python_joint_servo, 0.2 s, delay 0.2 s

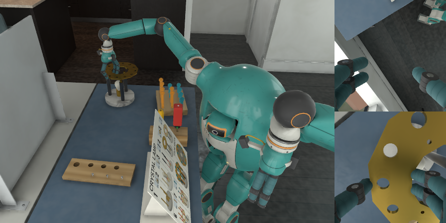R joints 86 124 -92 78 114 -80 132, 255 -712 199, -1 -1 -100, -95 -31 1, 50, tips 0 -32 145, 12 35 147, -12 35 147. L joints 127 92 -76 97 -63 115 -125, 399 356 413, 1 0 -100, -96 -28 -1, 60, tips 0 39 145, 12 -38 146, -12 -38 146. Torso joints 456. Base. Camera 829 515 933, -50 -62 -60, -79 62 2
right.servo_j([1.496, 2.158, -1.607, 1.354, 1.993, -1.397, 2.303])
right.gripper.move(0.050)
right.move_thumb(0.000, -0.032, 0.145)
right.move_index(0.012, 0.035, 0.147)
right.move_middle(-0.012, 0.035, 0.147)
left.servo_j([2.212, 1.602, -1.326, 1.690, -1.095, 2.002, -2.177])
left.gripper.move(0.060)
left.move_thumb(0.000, 0.039, 0.145)
left.move_index(0.012, -0.038, 0.146)
left.move_middle(-0.012, -0.038, 0.146)
torso.move(0.456)
base.move(0.000, 0.000, 0.000)

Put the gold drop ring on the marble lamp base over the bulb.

right.servo_j([1.492, 2.133, -1.593, 1.348, 1.982, -1.407, 2.317])
right.gripper.move(0.035)
right.move_thumb(0.000, -0.005, 0.135)
right.move_index(0.012, 0.010, 0.140)
right.move_middle(-0.012, 0.011, 0.141)
left.servo_j([2.211, 1.602, -1.327, 1.689, -1.095, 2.001, -2.179])
